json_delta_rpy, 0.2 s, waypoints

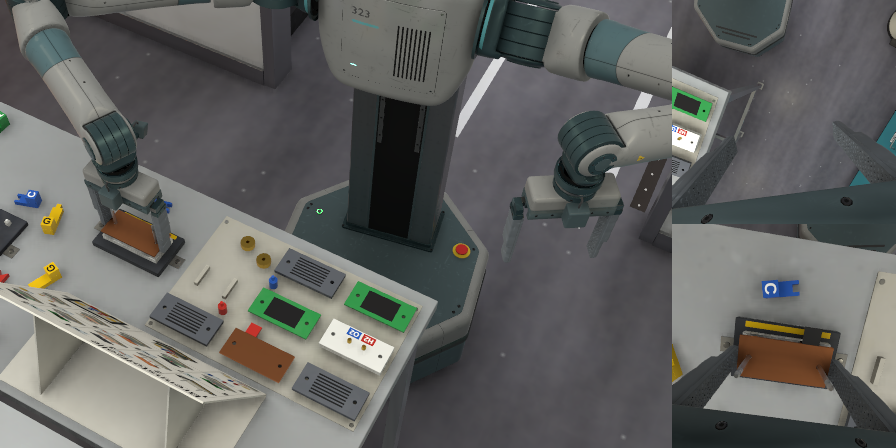R 514 -364 897, 0 0 -100, 17 99 0, 120. L 449 360 1092, 0 0 -100, -39 92 0, 128. Base. Camera 1326 264 2279, -56 -17 -81, -31 95 2

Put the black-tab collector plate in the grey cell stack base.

{"right": {"position": {"x": -0.1, "y": 0.0, "z": -6.9}, "rotation": {"roll": 0.1, "pitch": 0.0, "yaw": 0.0}, "grip": 0.90}, "left": {"position": {"x": 0.2, "y": 0.0, "z": -0.1}, "rotation": {"roll": -0.1, "pitch": 0.0, "yaw": 0.0}}}
